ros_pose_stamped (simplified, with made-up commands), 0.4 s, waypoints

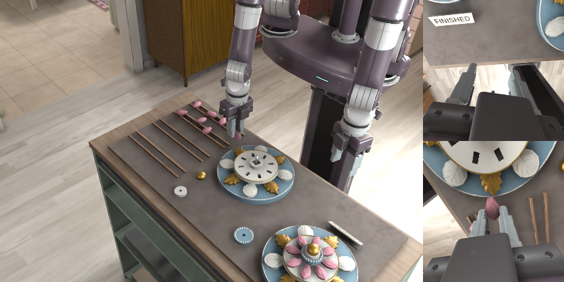R 380 -66 972, 0 -1 -100, 99 -15 0, 21. L 316 285 1034, 0 0 -100, -27 -96 0, 54. Base. Camera 1132 648 1834, -51 -56 -66, -74 67 0
right_pose: {position: {x: 0.3803, y: -0.0659, z: 0.9722}, orientation: {x: 0.759, y: 0.651, z: -0.005, w: 0.003}}
right_gripper: {position: 0.0214}
left_pose: {position: {x: 0.3159, y: 0.2848, z: 1.0340}, orientation: {x: 0.991, y: -0.135, z: 0.001, w: 0.000}}
left_gripper: {position: 0.0544}
base: {forward: 0.0000, left: 0.0000, turn_left: 0.000}

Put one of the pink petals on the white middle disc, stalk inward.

right_pose: {position: {x: 0.3767, y: -0.0116, z: 0.9811}, orientation: {x: 0.851, y: 0.525, z: -0.005, w: 0.000}}
right_gripper: {position: 0.0177}
left_pose: {position: {x: 0.3161, y: 0.2849, z: 1.0339}, orientation: {x: 0.991, y: -0.135, z: 0.002, w: 0.001}}
base: {forward: -0.0002, left: 0.0001, turn_left: 0.000}
